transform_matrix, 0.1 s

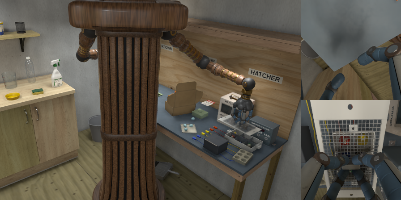R -80 -771 992, 0 3 -100, -20 -98 -3, 17, tips 0 -18 178, 18 -1 177, -1 18 178, -19 1 177. L 729 88 1019, 0 -1 -100, -67 -74 1, 46, tips 0 32 163, 144 0 159, 0 -33 163, -146 0 157. Base. Camera -1605 -21 1858, 91 -7 -42, -6 -100 3
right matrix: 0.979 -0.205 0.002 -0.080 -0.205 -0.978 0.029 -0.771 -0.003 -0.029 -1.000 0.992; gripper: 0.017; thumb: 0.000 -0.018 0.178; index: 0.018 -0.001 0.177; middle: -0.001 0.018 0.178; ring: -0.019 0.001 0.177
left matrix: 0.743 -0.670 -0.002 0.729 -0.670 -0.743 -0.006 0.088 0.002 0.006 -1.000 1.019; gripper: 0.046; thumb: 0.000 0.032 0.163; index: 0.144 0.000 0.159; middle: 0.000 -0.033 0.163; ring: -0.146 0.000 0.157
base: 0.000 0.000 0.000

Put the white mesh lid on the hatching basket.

right matrix: 0.978 -0.207 -0.005 -0.104 -0.206 -0.978 0.015 -0.796 -0.008 -0.013 -1.000 0.952; gripper: 0.002; thumb: -0.001 -0.006 0.171; index: 0.002 0.010 0.167; middle: 0.010 0.001 0.168; ring: -0.002 -0.010 0.167
left matrix: 0.743 -0.669 -0.002 0.729 -0.669 -0.743 -0.007 0.088 0.003 0.007 -1.000 1.019; thumb: 0.000 0.033 0.163; index: 0.147 0.000 0.156; ring: -0.146 0.000 0.158
